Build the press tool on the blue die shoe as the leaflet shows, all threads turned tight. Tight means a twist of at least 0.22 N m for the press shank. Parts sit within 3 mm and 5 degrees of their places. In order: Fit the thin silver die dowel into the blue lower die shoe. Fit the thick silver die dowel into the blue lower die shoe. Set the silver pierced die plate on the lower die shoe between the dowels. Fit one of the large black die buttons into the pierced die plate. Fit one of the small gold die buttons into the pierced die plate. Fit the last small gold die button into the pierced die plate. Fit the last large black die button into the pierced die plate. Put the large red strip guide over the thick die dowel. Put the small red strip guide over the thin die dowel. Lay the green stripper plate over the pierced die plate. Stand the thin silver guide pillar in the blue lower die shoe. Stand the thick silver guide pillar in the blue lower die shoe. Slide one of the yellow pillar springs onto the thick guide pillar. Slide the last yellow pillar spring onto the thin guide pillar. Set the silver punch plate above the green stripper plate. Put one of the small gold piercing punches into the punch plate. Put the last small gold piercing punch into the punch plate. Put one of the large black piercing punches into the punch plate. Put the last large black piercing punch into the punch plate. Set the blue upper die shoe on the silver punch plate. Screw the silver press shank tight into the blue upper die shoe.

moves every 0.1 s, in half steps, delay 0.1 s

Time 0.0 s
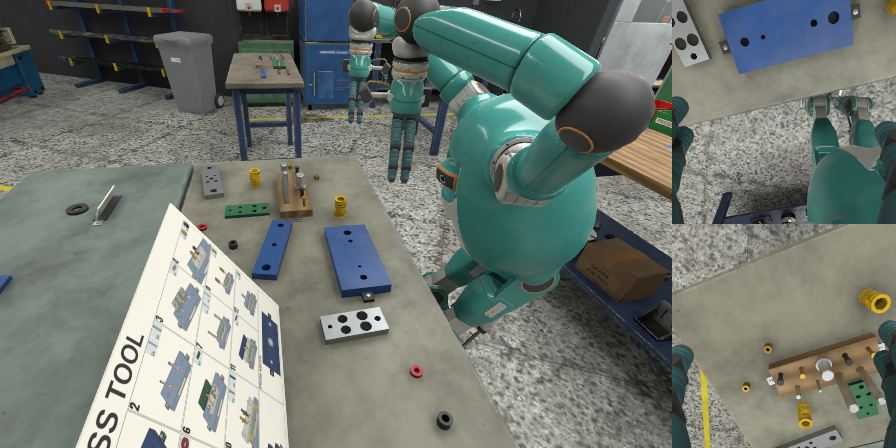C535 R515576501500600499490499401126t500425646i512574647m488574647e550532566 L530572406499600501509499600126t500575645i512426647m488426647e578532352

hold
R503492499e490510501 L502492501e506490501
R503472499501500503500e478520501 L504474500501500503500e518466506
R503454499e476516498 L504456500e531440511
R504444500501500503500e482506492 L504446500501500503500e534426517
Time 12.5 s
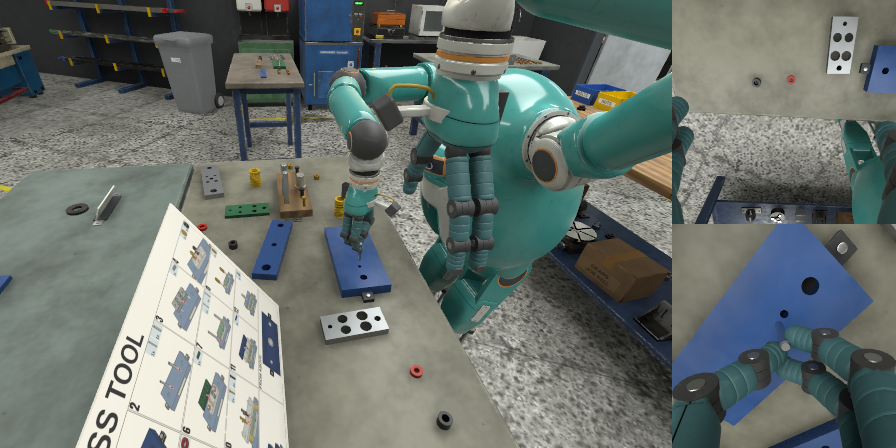C535 R514618399500600500444500417000t500494644i512509647m488500644e506556473 L528555328500600500480500598126t500575645i512426647m488426647e600513334

R502506501488500500500
R502506501488500500500
R502506501488500500500
R502506501487500499500
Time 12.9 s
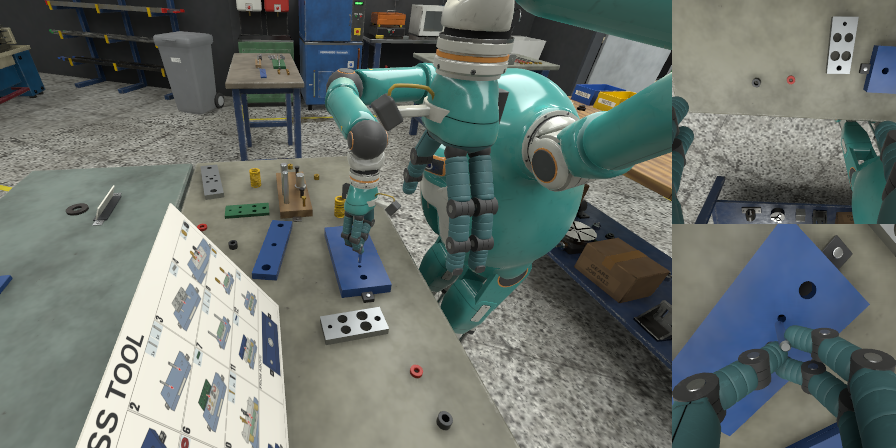C535 R514620399500600492444493417000t500494644i512509647m488500644e504558478 L528555328500600500480500598126t500575645i512426647m488426647e600513334

R502506501489500498500
R500506500
R501506498
R500506500
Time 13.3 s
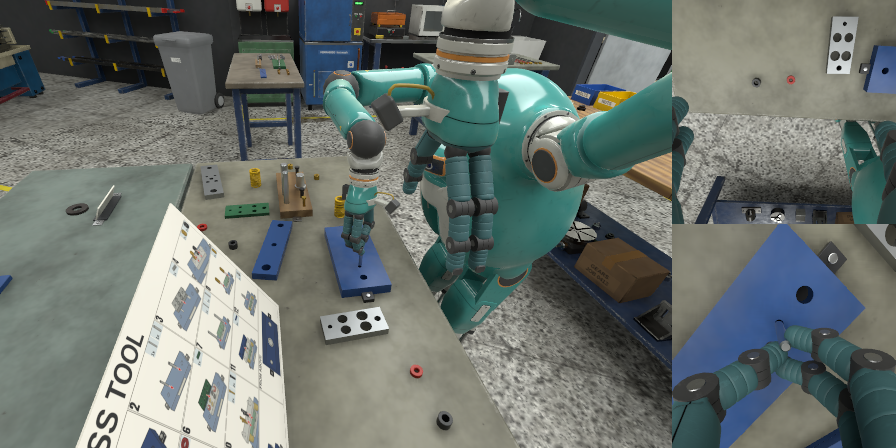C535 R514621399500599486444488418000t500494644i512509647m488500643e503559480 L528555328500600500480500598126t500575645i512426647m488426647e600513334

R500506500
R500506500t500513494i500480490
R502506501
R502508501
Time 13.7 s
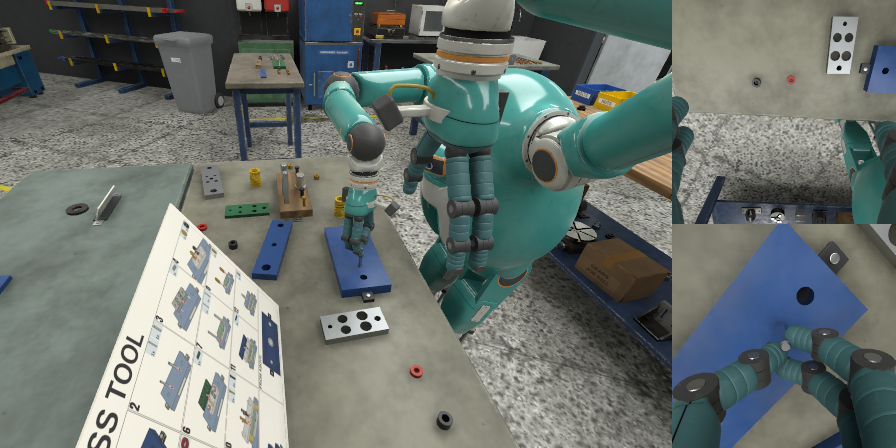C535 R514622399500599486444488418000t500494644i512508647m488500643e503560480 L528555328500600500480500598126t500575645i512426647m488426647e600513334

R500512500
R500514500
R500512500
hold
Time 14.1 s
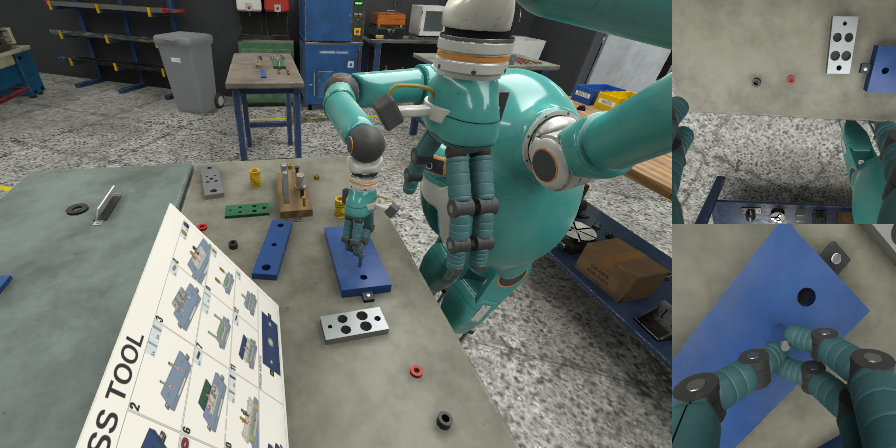C535 R514623399500599486444488418000t500494644i512508646m488500643e503561480 L528555328500600500480500598126t500575645i512426647m488426647e600513334

hold
R500504500t500507497i500490495m500496498
R500502500t500501500i500499500m500499500
R500500500t500498500i500501500m500502500
R500498500t500497500i500502500m500503500
R500488500502500501500t500496500i500503500m500504500
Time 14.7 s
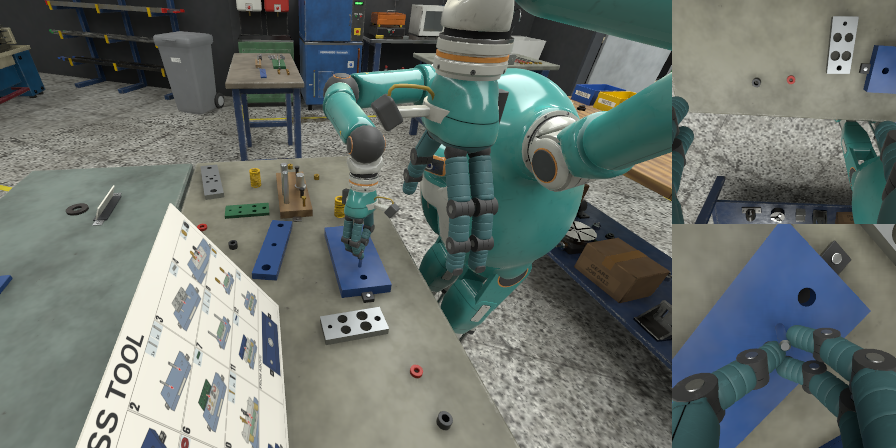C535 R514623399500599486444489418000t500491645i512511647m488502644e503561480 L528555328500600500480500598126t500575645i512426647m488426647e600513334

R500476500504500500500t500491500i500507499m500510501
R499470497507500500500t500483500i500516499m500520502
R499474495509500501500t500481501i500518500m500524503
R494482487509500501500m500519502
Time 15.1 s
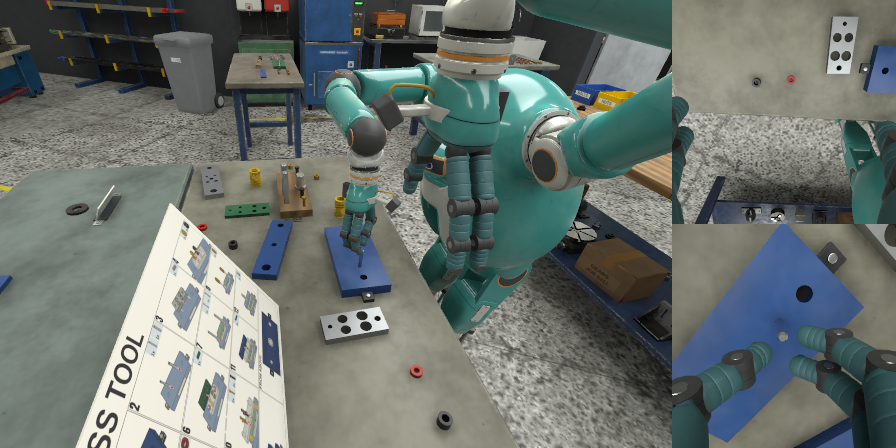C535 R514617398500600491444492417028t500476645i512524646m488519646e504557477 L528555328500600500480500598126t500575645i512426647m488426647e600513334

R490492478509500501500
R488498472509500501500t500497500m500505500
R488500472509500501500i500501500
R488502472507502500500
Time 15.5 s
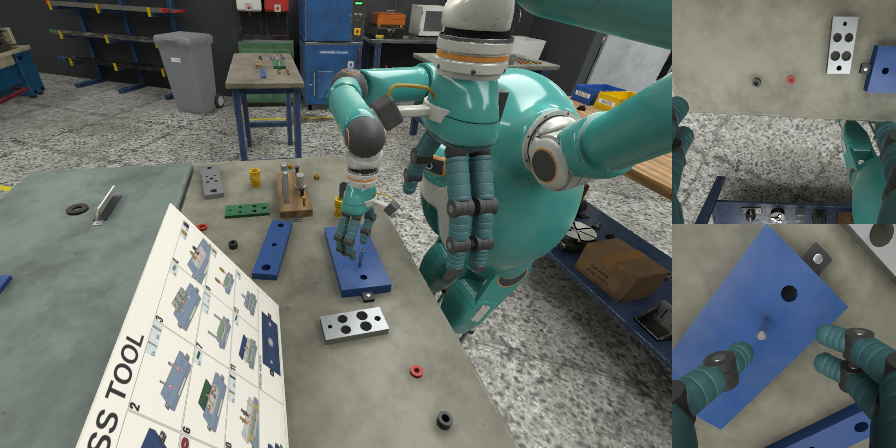C535 R512616393500600498444498417044t500469646i512530647m488530647e509556469 L528555328500600499480500598126t500575645i512426647m488426647e600513334

R491504476504502500500
R494504487503500499500
hold
hold
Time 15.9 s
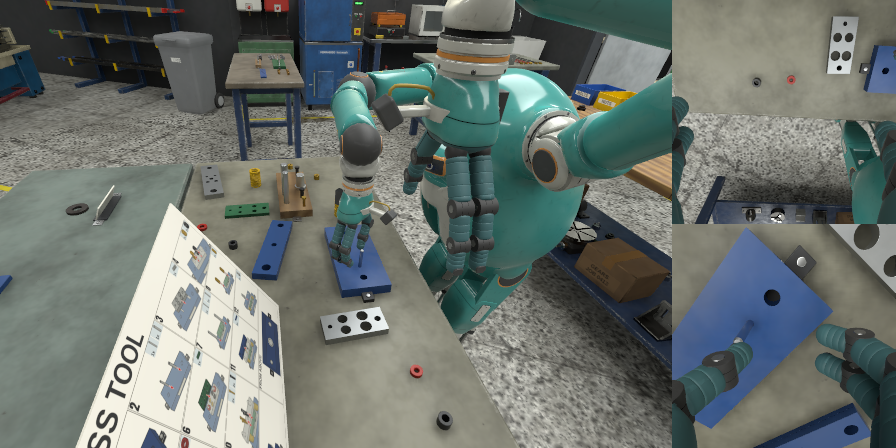C535 R510617390501600500444501417045t500469646i512530647m488530647e512557464 L528555328500600500480500598126t500575645i512426647m488426647e600513334

hold
R500500500
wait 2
R500504500
R502508501
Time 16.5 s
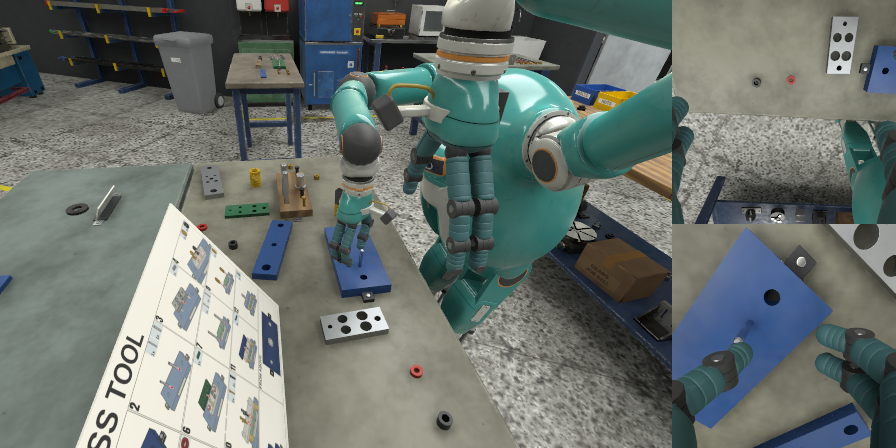C535 R510617390501600500444500417045t500469646i512530647m488530647e512557464 L528555328500600500480500598126t500575645i512426647m488426647e600513334

R501512503
R501514503
R499516502
R500520500t500499500
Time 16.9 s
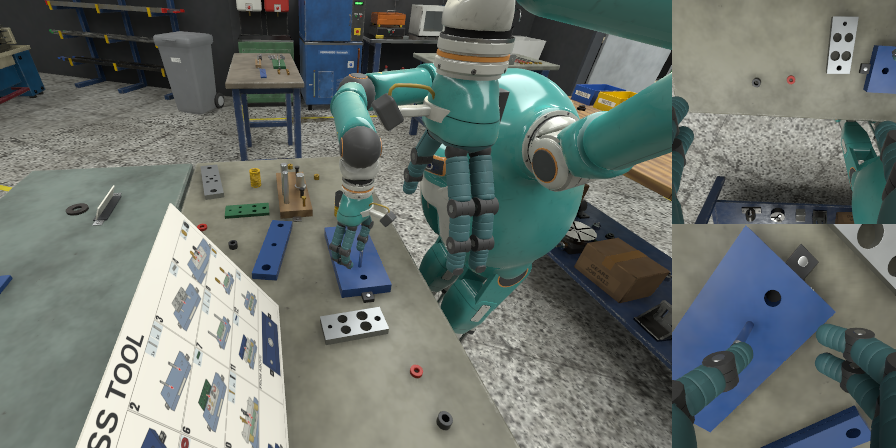C535 R511618390501600500444500417044t500469645i512530647m488530647e511557465 L528555328500600500480500598126t500575645i512426647m488426647e600513334

R500522500499500502500
R500524500t500497501
R499524502
R500522500t500496502
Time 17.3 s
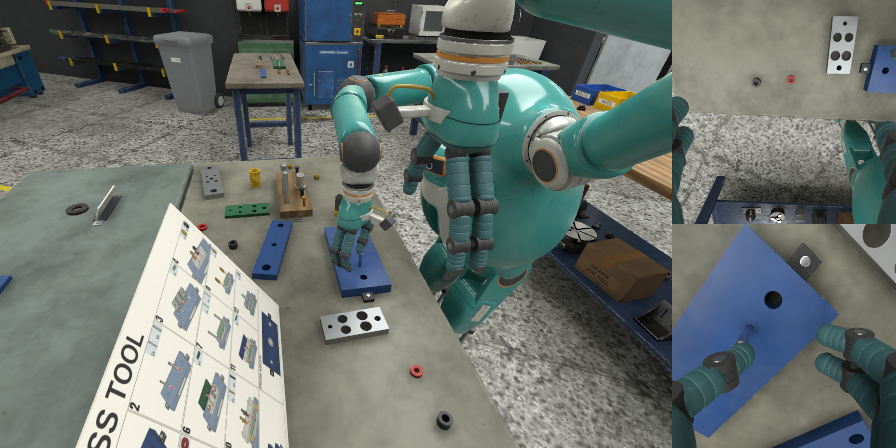C535 R511621390501600500444501417043t500470644i512530647m488530647e512559465 L528555328500600500480500598126t500575645i512426647m488426647e600513334

R500522500
R500524500t500496502
R500528500
R500530500t500495502
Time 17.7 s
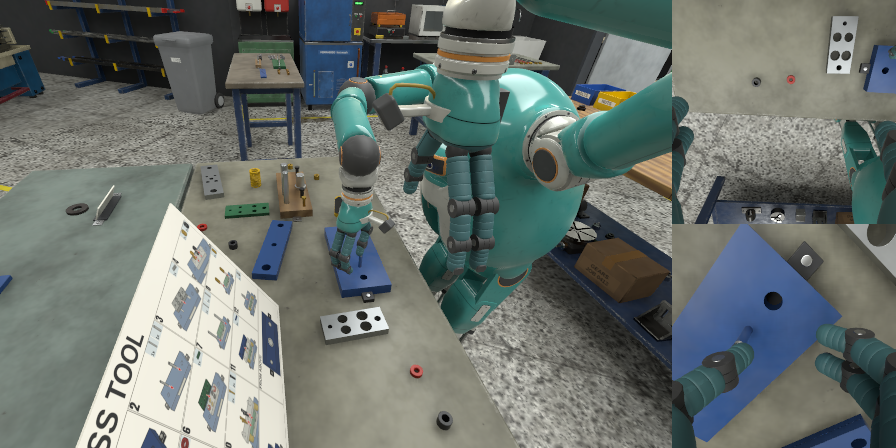C535 R511622391501600501444501417043t500470644i512530647m488530647e512560464 L528555328500600499480500598126t500575645i512426647m488426647e600513334

R501532498
Rt500494503
hold
Rt500493504
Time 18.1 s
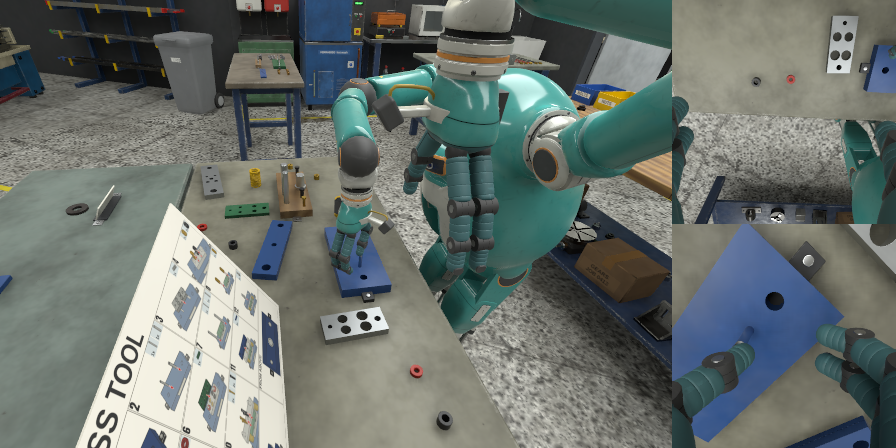C535 R511623391502600502444502417043t500471644i512530647m488530647e512560464 L528555328500600499480501598126t500575645i512426647m488426647e600513334

hold
R499522497t500492504
R500506496
R500486496t500505501i500492500m500491500
R499468502t500512500i500488500m500488500
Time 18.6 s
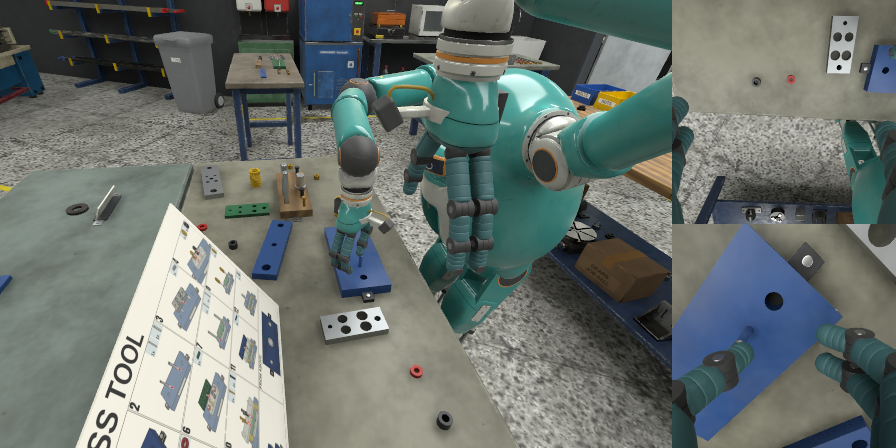C535 R511622390502600502444502417046t500467647i512530647m488530647e512560464 L528556328500600500480500598126t500575645i512426647m488426647e600513334

R492454518t500509498i500488500m500489500
R482458538t500508499i500495500m500494500
R469470561t500505498i500498499m500498499
R460480581t500512497i500494498m500494498e459484578
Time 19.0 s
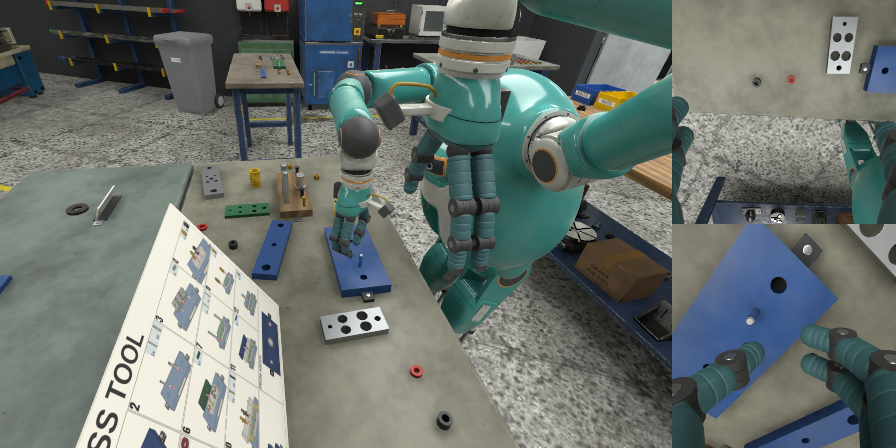C535 R508613396500600500444499417023t500479646i512519647m488519647e506555473 L528555328500600500480500598126t500575645i512426647m488426647e601513334

R457482591t500502499i500498499m500498499
R458482593t500506498i500494499m500494499
R458484593t500496502i500501501m500502501
R455484594i500502501
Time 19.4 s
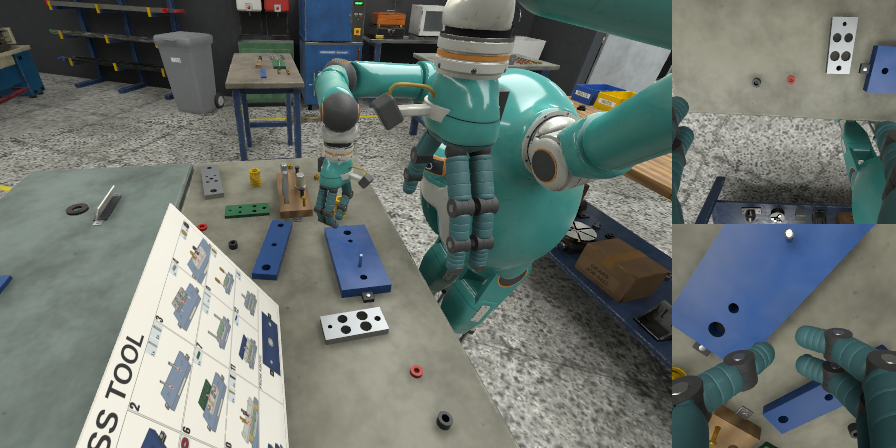C535 R498609415500600499444499417012t500486644i512515645m488514645e499553493 L528555328500600500480500598126t500575645i512426647m488426647e601513334

R453486593
R456484592e492486586
R456484592
R456484592
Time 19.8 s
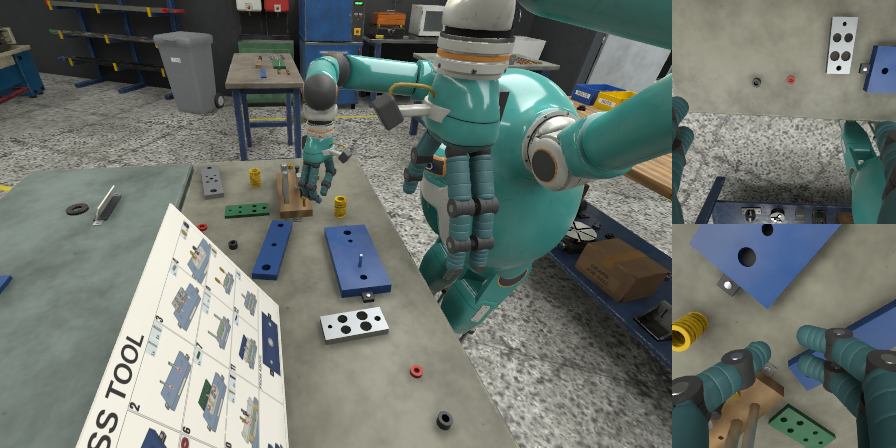C535 R488605436500600499444499417019t500482646i512517646m488517646e497551513 L528555328500600500480500598126t500575645i512426647m488426647e600513334

R456484592
R455484594
R455486594503500499500
R455486594e520490569
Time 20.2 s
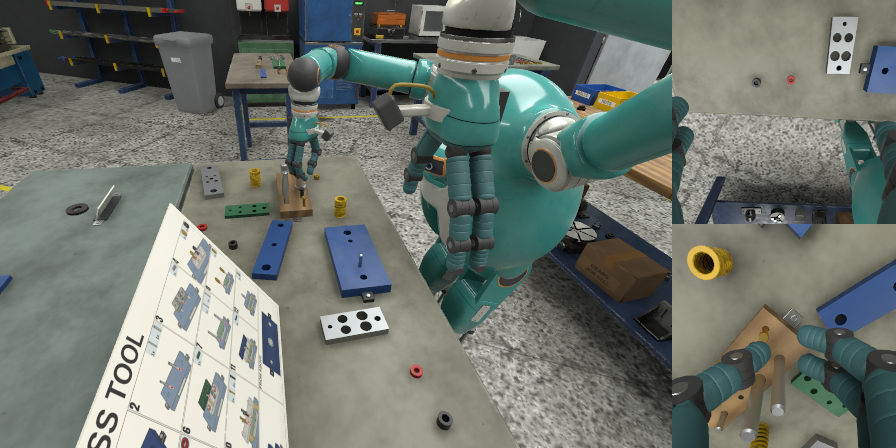C535 R478601456500600499444499417019t500482646i512517646m488517646e499550530 L528555328500600500480500598126t500575645i512426647m488426647e600513334

R455492594e522490566
R455496594
R457504591
R457504586
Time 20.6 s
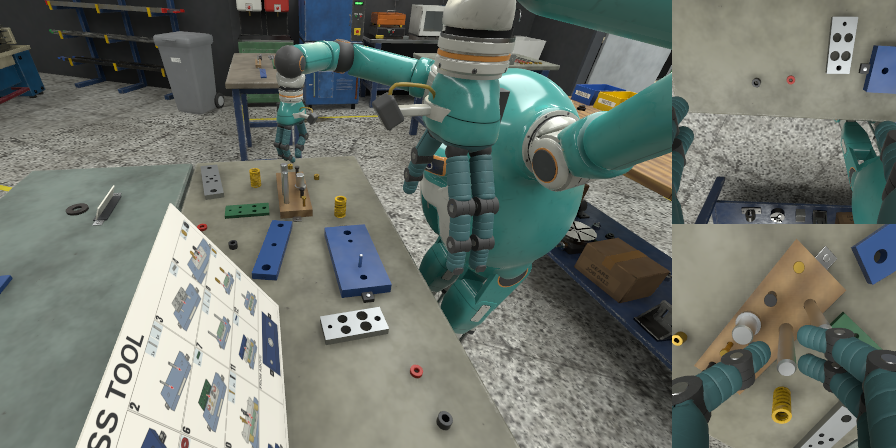C535 R469600477500600500444500417019t500482646i512517646m488517646e504549544 L528555328500600500480500598126t500575645i512426647m488426647e600513334

R463516576
R471536562
R476554553
R475568551
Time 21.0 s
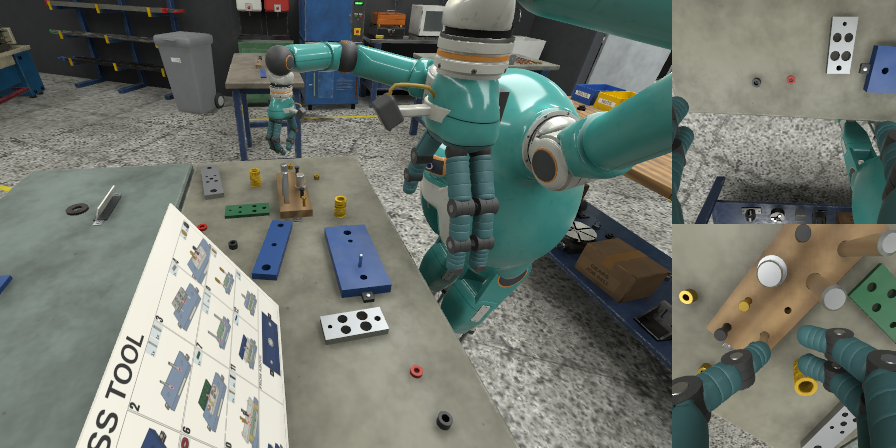C535 R461605492500600500444500417019t500482646i512517646m488517646e507552552 L528555328500600500480500598126t500575645i512426647m488426647e600513334

R478566545
R485552533e506516513
R493530517e503506506
R497512505e501502503
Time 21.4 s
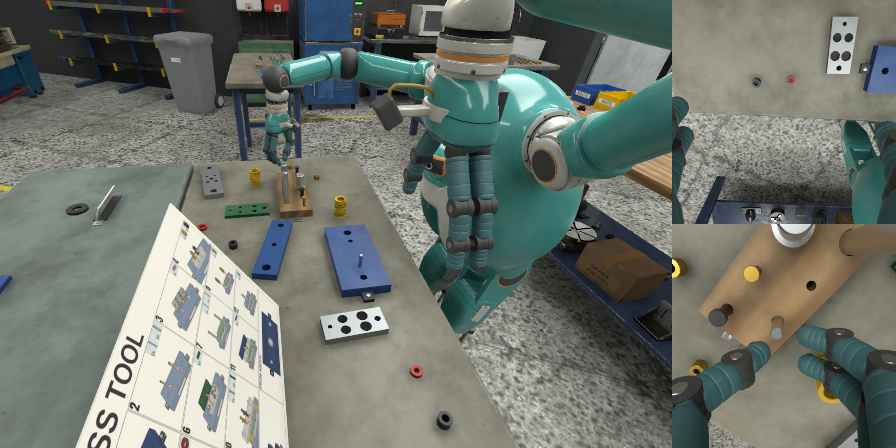C535 R457617501500600500444500417019t500482646i512517646m488517646e508556555 L528555328500600500480500598126t500575645i512426647m488426647e600513334

hold
hold
hold
hold
R501512503
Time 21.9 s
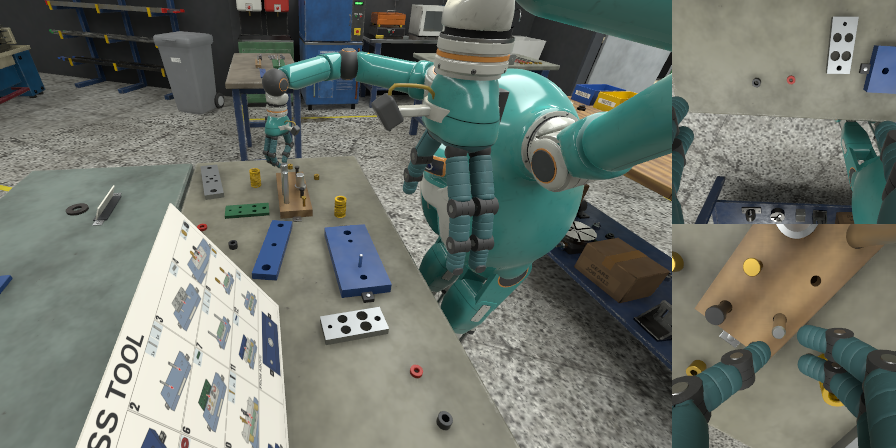C535 R457618501500600500444500417019t500482646i512517646m488517646e508556555 L528555328500600500480500598126t500575645i512426647m488426647e600513334

R501524505
R501532505
R501530503t500505499i500497500m500496500
R500522500t500506499i500496500
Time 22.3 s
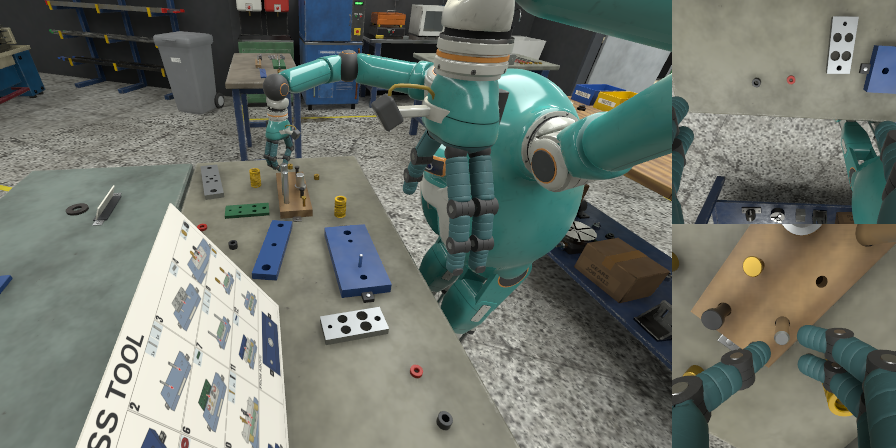C535 R457623502500600500444500417019t500482646i512517646m488517646e508559555 L528555328500600500480500598126t500575645i512426647m488426647e600513334

R500516500t500505500i500496500m500495500
Rt500504500i500496500m500495500
Rt500504500i500496500m500495500
Rt500505500i500496500m500495500
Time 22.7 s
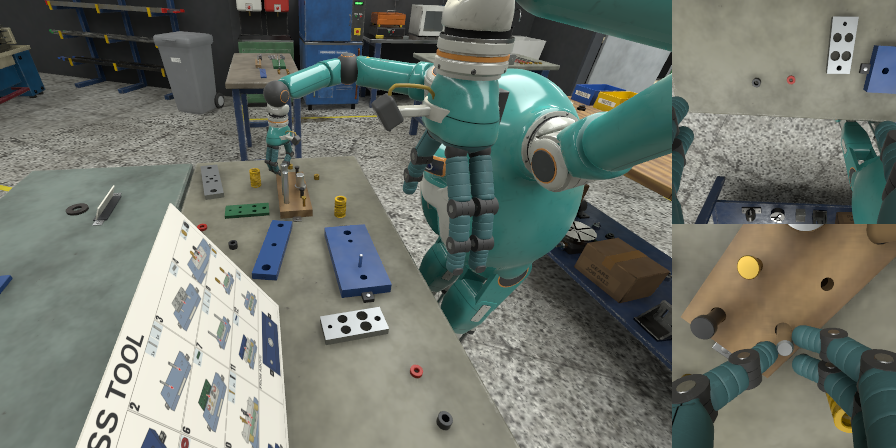C535 R457626502500600500444500417008t500488645i512513646m488512646e508560555 L528555328500600500480500598126t500575645i512426647m488426647e600513334

Rt500499500i500501500m500495500
Rm500495500
Rt500504498i500496498m500498499
Rt500512496i500490497m500494497
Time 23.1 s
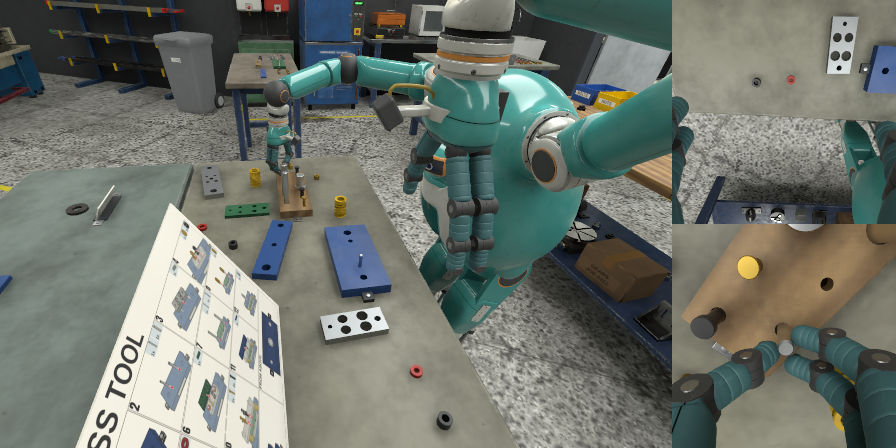C535 R457626502500600500444500417005t500488646i512514647m488506647e508560555 L528555328500600500480500598126t500575645i512426647m488426647e600513334

Rt500518492i500485495m500490495
R500496500t500518491i500483493m500489494
R500478500t500516492i500481492
R501458498
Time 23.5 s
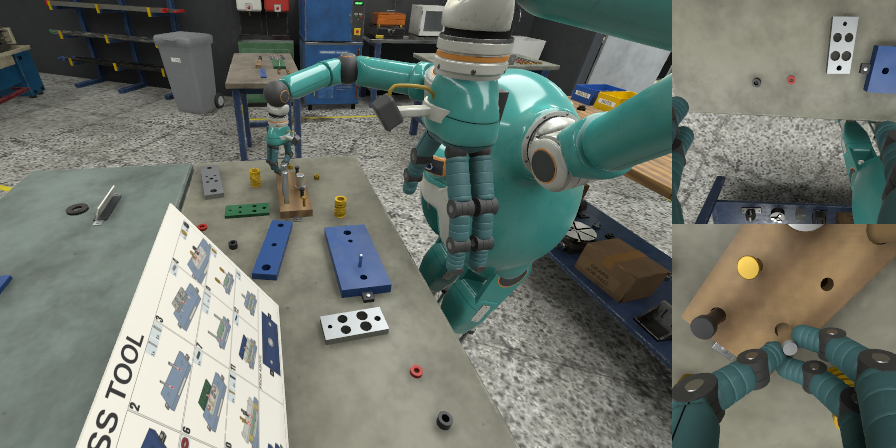C535 R457625502500600500444500417000t500493644i512513647m488500643e508559555 L528555328500600500480500598126t500575645i512426647m488426647e600513334

R506440490m500494497
R513430477
R528432456
R538444439e490470478
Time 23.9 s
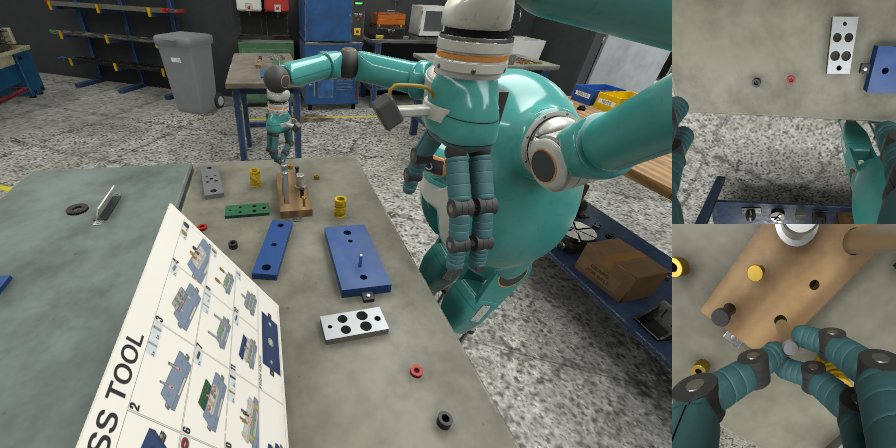C535 R459612499499600500444500417000t500493644i512513647m488500643e508554554 L528555328500600500480500598126t500575645i512426647m488426647e600513334

R545450429
R547454426
R544470431
R542490434
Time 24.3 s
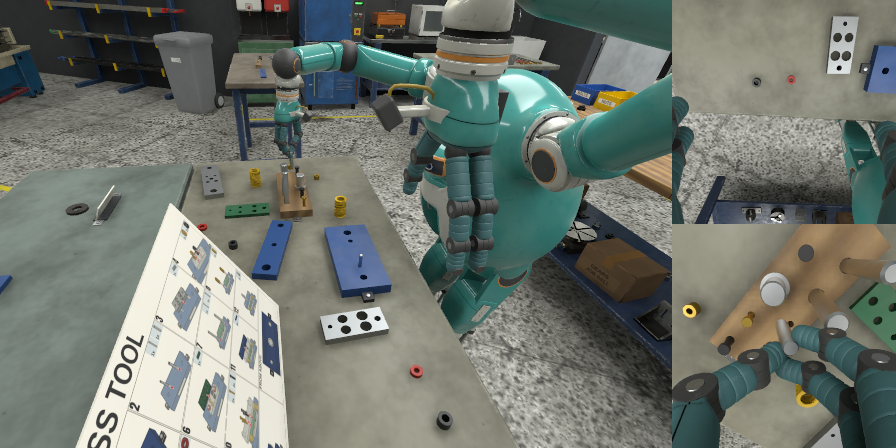C535 R469601483499600500444500417000t500493644i512513647m488500643e505549547 L528555328500600500480500598126t500575645i512426647m488426647e600513334

R545506429
R550518421
R552522417498498499500e479506444
R553522415t500514493i500480491e480504438
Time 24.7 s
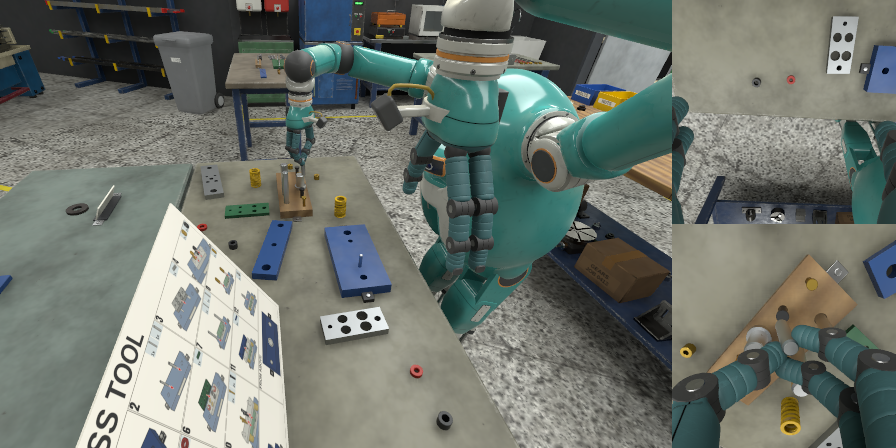C535 R480603467500600500444500417000t500493644i512513647m488500643e500551537 L528555328500600499480501598126t500575645i512426647m488426647e600513334

R555522416
R555524416
R553524415
R553522415
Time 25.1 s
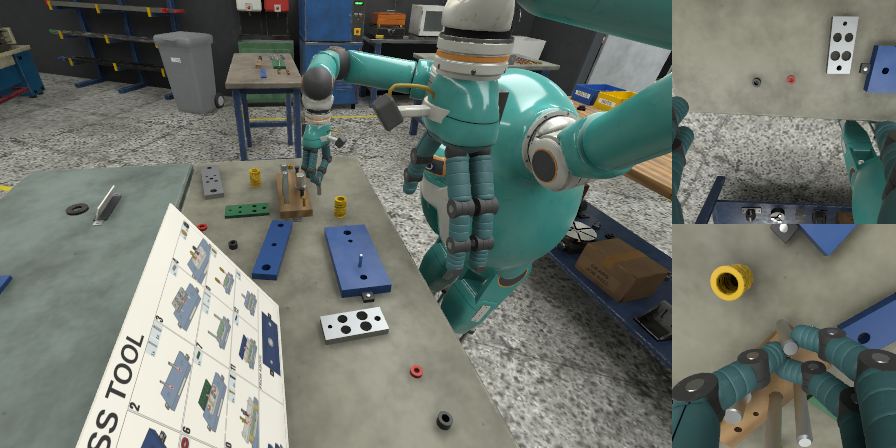C535 R492608449500600500444500417000t500493644i512513647m488500643e497553521 L528555328500600499480500598126t500575645i512426647m488426647e600513334

R555522416
R552522417
R550524421e505508420
R544524431e507506428
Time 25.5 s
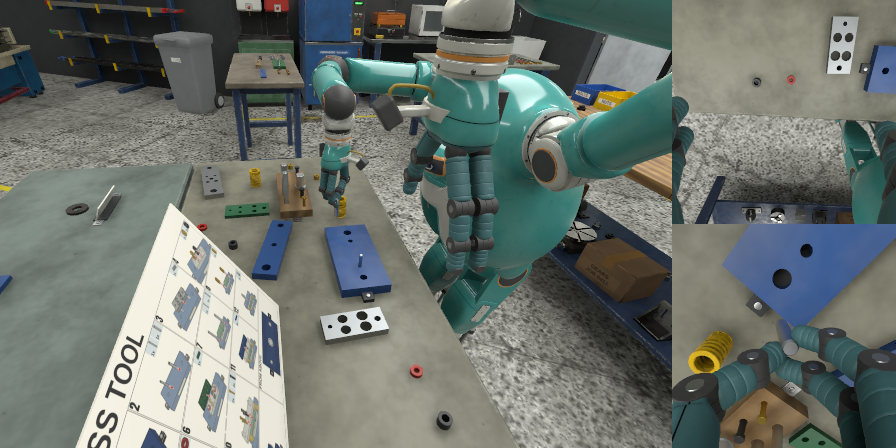C535 R504613431500600500444501417000t500493644i512513647m488500643e497556503 L528555328500600499480501598126t500575645i512426647m488426647e600513334

R532524452
R518526473
R506516490
hold
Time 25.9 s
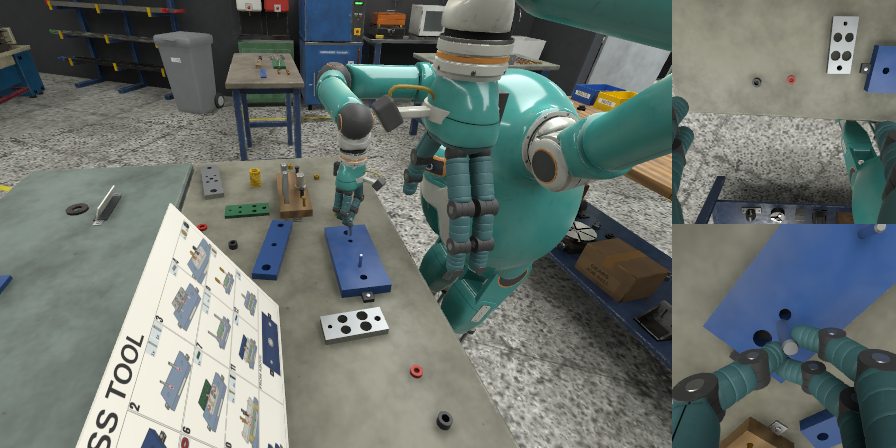C535 R510619421500600500444500417000t500493644i512513647m488500643e498558495 L528555328500600500480500598126t500575645i512426647m488426647e600513334

hold
hold
hold
R500500500497500501500
R501502503492500502500t500513494i500479490
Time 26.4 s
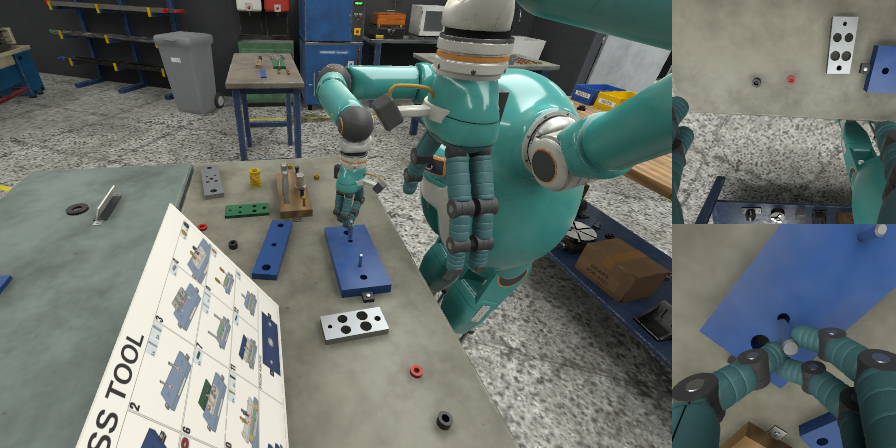C535 R510619422500600500444500417000t500493644i512513647m488500643e498558496 L528555328500600500480500598126t500575645i512426647m488426647e600513334

R502504504487500502500
R504504505487500502500
R502504504487500502500
R501504505487500502500
